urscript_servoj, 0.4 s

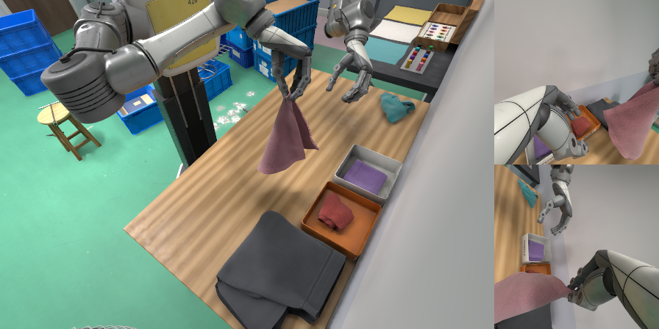R joints 87 45 -66 123 54 -84 37, 623 -13 1236, 38 -31 -87, 63 78 0, 0, tips 17 41 135, 27 54 135, 6 53 136, -11 51 132. L joints 94 82 -115 121 45 -4 105, 621 200 1135, -8 -68 -73, -99 11 0, 49, tips 13 -18 134, 25 -83 136, 7 -83 135, -12 -84 132. Torso joints 804. Base. Camera 955 -396 1601, -51 36 -78, 64 76 -7
servoj([1.5229, 0.7790, -1.1453, 2.1529, 0.9361, -1.4731, 0.6391]) # right
rq_move(255) # right
set_thumb([0.017, 0.041, 0.135]) # right
set_index([0.027, 0.054, 0.135]) # right
set_middle([0.006, 0.053, 0.136]) # right
set_ring([-0.011, 0.051, 0.132]) # right
servoj([1.6480, 1.4388, -2.0072, 2.1126, 0.7889, -0.0722, 1.8387]) # left
rq_move(135) # left
set_thumb([0.013, -0.018, 0.134]) # left
set_index([0.025, -0.083, 0.136]) # left
set_middle([0.007, -0.083, 0.135]) # left
set_ring([-0.012, -0.084, 0.132]) # left
set_torso([0.804])
set_base([0.000, 0.000, 0.0000])

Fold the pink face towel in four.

servoj([1.5237, 0.7986, -1.1627, 2.1692, 0.8972, -1.4600, 0.5828]) # right
set_thumb([0.019, 0.061, 0.128]) # right
set_index([0.023, 0.043, 0.131]) # right
set_middle([0.006, 0.046, 0.132]) # right
servoj([1.6546, 1.4011, -2.1249, 2.0108, 0.8005, 0.1917, 1.8212]) # left
set_thumb([0.013, -0.019, 0.134]) # left
set_torso([0.803])
set_base([0.000, 0.000, -0.0001])
